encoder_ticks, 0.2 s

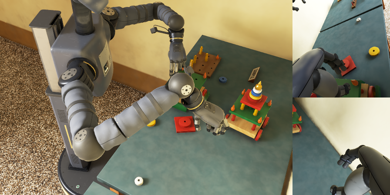R joints 111 66 -84 99 -98 82 -147, 559 -351 328, 0 0 -100, 100 0 0, 48, tips 15 16 124, 23 78 125, 6 79 125, -10 40 66, -21 39 59. L joints 72 49 -61 123 95 -68 -7, 411 71 198, 0 -8 -100, -19 98 -8, 27, tips 15 -26 124, 23 -68 125, 6 -68 125, -10 -41 64, -21 -39 59. Torso joints 643. Base. Camera 447 -990 1101, -10 69 -71, 99 15 0
3307,2796,1088,3173,932,2980,380,48,15,16,124,23,78,125,6,79,125,-10,40,66,-21,39,59,2870,2603,1356,3452,3123,1270,1965,27,15,-26,124,23,-68,125,6,-68,125,-10,-41,64,-21,-39,59,643,0,0,2048

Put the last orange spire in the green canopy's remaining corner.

3307,2796,1088,3173,932,2980,380,48,15,16,124,23,78,125,6,78,125,-10,41,66,-21,39,59,2870,2602,1357,3451,3124,1269,1965,28,15,-26,124,23,-68,125,6,-68,125,-10,-40,65,-21,-39,60,643,0,0,2048
